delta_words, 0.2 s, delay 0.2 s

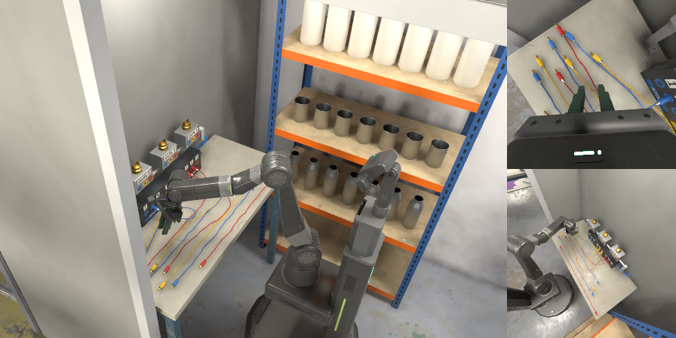R -291 1336 1163, -31 93 -21, -57 -1 82, 24. Base. Camera 2256, 3 66 75, 100 -4 0

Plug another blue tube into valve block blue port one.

R left 30 down 19 near 99 ccw 18
